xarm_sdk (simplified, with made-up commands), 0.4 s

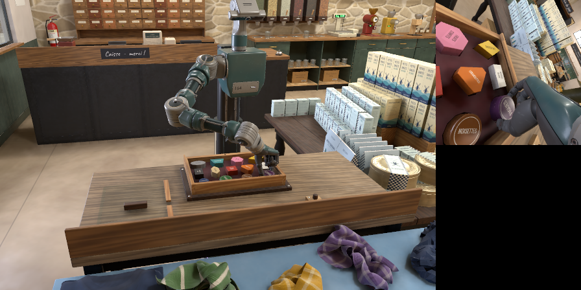R 539 -42 47, 21 16 -96, -58 82 1, 31, tips 16 15 124, 16 77 125, 6 45 63, -10 43 56, -22 42 51. Base. Camera 1646 -577 699, -88 26 -40, 28 96 1
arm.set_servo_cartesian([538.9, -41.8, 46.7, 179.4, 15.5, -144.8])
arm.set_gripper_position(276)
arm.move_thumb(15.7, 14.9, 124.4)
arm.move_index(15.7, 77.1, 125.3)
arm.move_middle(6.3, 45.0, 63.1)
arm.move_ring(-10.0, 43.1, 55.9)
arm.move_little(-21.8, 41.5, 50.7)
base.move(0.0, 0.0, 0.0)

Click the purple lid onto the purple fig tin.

arm.set_servo_cartesian([538.2, -42.3, 47.9, 179.5, 15.5, -144.8])
arm.set_gripper_position(146)
arm.move_thumb(21.0, 57.9, 110.2)
arm.move_index(20.9, 34.0, 109.2)
arm.move_middle(6.3, 44.2, 62.7)
arm.move_ring(-10.1, 43.3, 55.7)
arm.move_little(-21.0, 40.7, 51.4)
